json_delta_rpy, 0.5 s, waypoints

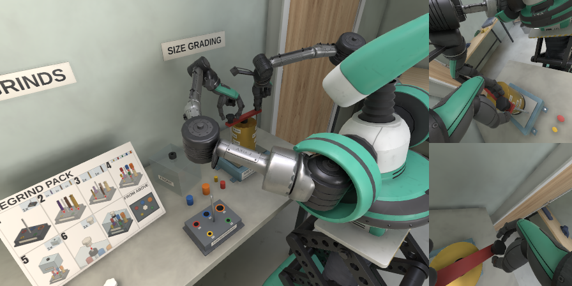R 507 -78 279, 0 0 -100, 63 -78 0, 40, tips 12 18 124, 24 74 125, 6 73 124, -9 40 61, -21 40 55. L 505 81 285, 1 0 -100, 47 88 0, 40, tips 17 -20 125, 24 -75 126, 6 -76 125, -10 -40 61, -22 -40 55. Base. Camera -101 621 712, 66 -50 -56, -63 -78 -5

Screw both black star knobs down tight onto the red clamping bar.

{"right": {"position": {"x": 0.5, "y": 0.4, "z": 0.4}, "rotation": {"roll": -0.1, "pitch": 0.1, "yaw": 15.0}, "grip": 0.45, "thumb": {"thumb_x": 3.0, "thumb_y": -1.0, "thumb_z": 0.0}, "index": {"index_x": 0.0, "index_y": 1.3, "index_z": 0.0}, "middle": {"middle_x": 1.0, "middle_y": 1.9, "middle_z": 0.8}, "ring": {"ring_x": 0.0, "ring_y": -1.0, "ring_z": 3.0}, "little": {"little_x": -0.1, "little_y": -0.9, "little_z": 4.7}}, "left": {"position": {"x": 0.0, "y": 0.3, "z": -0.2}, "rotation": {"roll": 0.1, "pitch": 0.1, "yaw": 15.6}, "grip": 0.45, "thumb": {"thumb_x": -1.3, "thumb_y": 2.9, "thumb_z": 0.0}, "index": {"index_x": 0.0, "index_y": -1.1, "index_z": 0.0}, "middle": {"middle_x": 0.0, "middle_y": 0.1, "middle_z": 0.0}, "ring": {"ring_x": 0.1, "ring_y": 0.8, "ring_z": 4.6}, "little": {"little_x": 0.5, "little_y": 0.8, "little_z": 3.0}}, "base": {"forward": -0.2, "left": -0.1, "turn_left": 0.0}}
